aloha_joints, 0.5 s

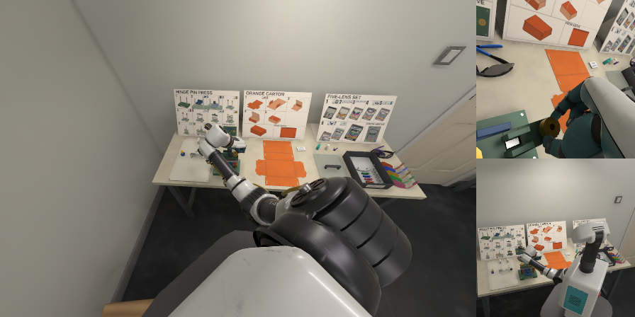R joints 22 9 80 -28 -98 82, 467 -403 135, 0 1 -100, -1 -100 -1, 11, tips 13 28 124, 16 64 125, 6 44 70, -10 40 62, -21 40 56. Torso joints 454. Base. Head -41 51. Camera 48 -53 763, 47 -42 -78, -66 -75 0
[0.376, 0.163, 1.390, -0.491, -1.715, 1.439, 0.11, 0.013, 0.028, 0.124, 0.016, 0.064, 0.125, 0.006, 0.044, 0.070, -0.010, 0.040, 0.062, -0.021, 0.040, 0.056, 0.454, 0.000, 0.000, 0.000, -0.723, 0.888]

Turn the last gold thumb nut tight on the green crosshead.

[0.268, 0.207, 1.545, -0.395, -1.561, 1.146, 0.15, 0.013, 0.025, 0.124, 0.016, 0.066, 0.125, 0.006, 0.044, 0.072, -0.009, 0.040, 0.063, -0.021, 0.040, 0.057, 0.454, 0.000, 0.000, 0.000, -0.722, 0.888]
